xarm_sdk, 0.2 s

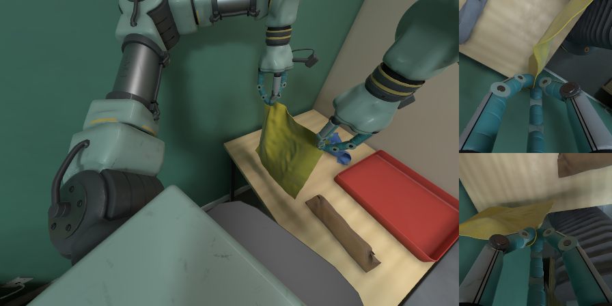R 426 34 321, 7 15 -99, -90 -41 -13, 0, tips 0 -8 148, 5 5 148, -5 5 148. L 509 230 322, -3 -13 -99, -76 -64 11, 0, tips 0 7 148, 8 -6 149, -7 -3 148. Base. Camera 85 51 591, 49 41 -77, 64 -77 0
right.set_servo_cartesian([426.1, 33.9, 321.2, -172.6, 6.1, -64.7])
right.set_gripper_position(0)
right.move_thumb(0.0, -8.5, 147.9)
right.move_index(5.3, 4.6, 148.5)
right.move_middle(-5.4, 5.0, 147.9)
left.set_servo_cartesian([509.0, 229.9, 321.5, 173.9, -4.8, -49.2])
left.set_gripper_position(0)
left.move_thumb(0.0, 6.6, 147.7)
left.move_index(8.1, -5.8, 148.7)
left.move_middle(-6.9, -2.9, 147.7)
base.move(0.0, 0.0, 0.0)

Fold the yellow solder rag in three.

right.set_servo_cartesian([451.9, 21.3, 316.0, -172.0, 5.7, -65.0])
right.set_gripper_position(15)
right.move_thumb(0.0, 5.2, 140.9)
right.move_index(-10.2, -5.7, 137.7)
right.move_middle(9.4, -5.4, 137.3)
left.set_servo_cartesian([537.0, 220.0, 316.0, 175.2, -6.4, -46.8])
left.set_gripper_position(8)
left.move_thumb(0.0, -5.9, 141.0)
left.move_index(-8.7, 5.2, 137.8)
left.move_middle(8.8, 4.9, 137.8)
